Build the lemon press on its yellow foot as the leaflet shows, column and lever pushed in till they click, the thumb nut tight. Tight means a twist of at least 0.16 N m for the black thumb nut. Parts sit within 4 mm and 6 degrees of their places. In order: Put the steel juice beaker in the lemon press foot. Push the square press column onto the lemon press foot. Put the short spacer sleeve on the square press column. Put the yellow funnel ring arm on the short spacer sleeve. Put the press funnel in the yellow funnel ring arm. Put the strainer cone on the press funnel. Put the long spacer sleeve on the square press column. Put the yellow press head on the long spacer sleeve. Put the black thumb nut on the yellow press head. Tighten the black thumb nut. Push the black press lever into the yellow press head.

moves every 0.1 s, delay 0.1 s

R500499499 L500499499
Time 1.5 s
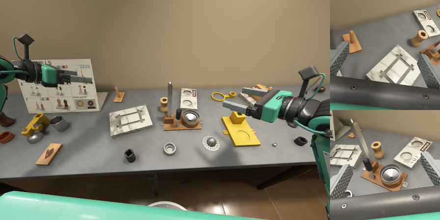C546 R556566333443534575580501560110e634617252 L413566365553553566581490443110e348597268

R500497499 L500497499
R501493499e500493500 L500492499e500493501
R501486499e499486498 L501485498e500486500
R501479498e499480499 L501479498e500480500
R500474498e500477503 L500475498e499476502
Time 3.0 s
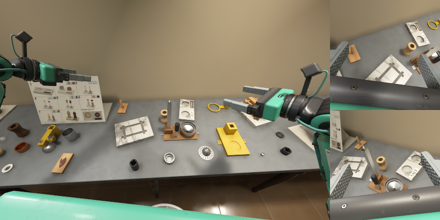C546 R556564333443534575580501560110e634617254 L413564365553553566581490443110e347597269

R501482499e499482497 L500481499e501481499
R500487499e498486494 L500487498e502486498
R500494498 L501494498
hold
hold
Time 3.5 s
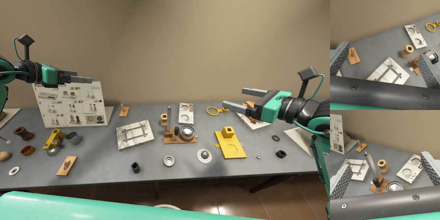C546 R556566333443534575580501560110e634617252 L413566365553553566581490443110e348597268

hold
hold
L492509495499500501500
L483520493497499503496
L474531490495498504500
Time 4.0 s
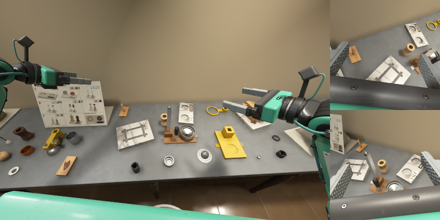C546 R556566333443534575580501560110e633617252 L411569364553554566582490443110e348597267

L469537488494498505494
L467541487494498506500
L466542488493498507500
L466542488493497507500
L465542487493497506495
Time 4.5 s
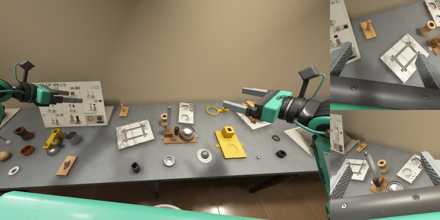C546 R556566333443534575580501560110e634617252 L394590359544566561585492447102e349605254

L466542487493498506500
L465542487493498506497
L465541487493498506500
L465541487493497507500
L466541487494497507500
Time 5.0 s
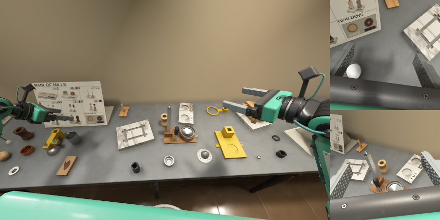C546 R556566333443534575580501560110e634617252 L375613353534578553587495452094e351611241

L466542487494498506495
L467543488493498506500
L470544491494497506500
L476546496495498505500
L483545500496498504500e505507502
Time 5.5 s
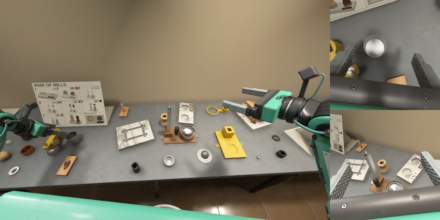C546 R556566333443534575580501560110e634617252 L358637347523586545590499456089e353612233

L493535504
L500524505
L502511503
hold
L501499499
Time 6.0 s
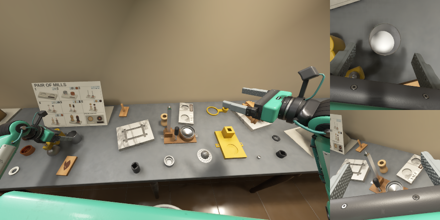C546 R556566333443534575580501560110e634617252 L355652349521588543590500457089e355615234

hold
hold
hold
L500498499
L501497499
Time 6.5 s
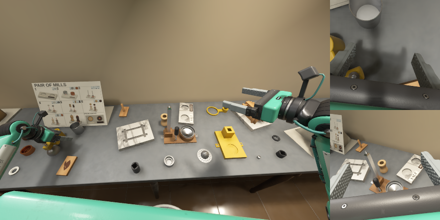C546 R556566333443534575580501560110e634617252 L355652349520588543590500457089e355615234

hold
hold
hold
L500496502502496500500
L500492506504492499500
L501489509506488499500
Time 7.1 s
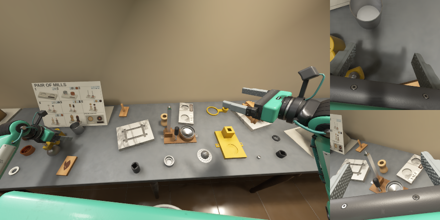C546 R556566333443534575580501560110e634617252 L355651350520588544591501459089e355615234

L500486512508484499500
L500485513509483498500
L500486513510483498500e516519502
L500488514510483499500e518520505
L499493515509484499500
